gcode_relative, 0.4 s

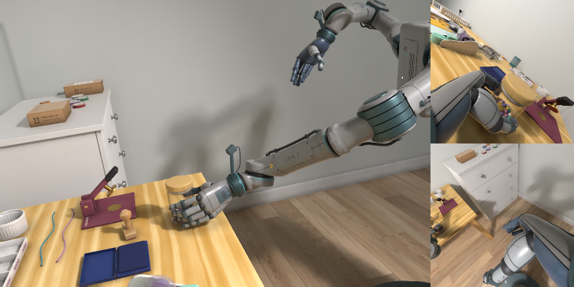R 421 -88 282, 9 71 -70, 77 -50 -40, 93, tips 15 -10 122, 21 103 119, 4 105 123, -13 105 119, -28 101 98. L 759 377 52, 94 -16 -31, -16 -99 1, 62, tips 16 -6 123, 21 -82 123, 4 -83 123, -12 -83 119, -28 -98 100. Camera 458 1170 493, 22 -92 -33, -97 -20 -11

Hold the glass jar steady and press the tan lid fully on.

T2 G91 G1 X0.0 Y0.0 Z0.0 A0.0 B0.0 C0.0 S47.4
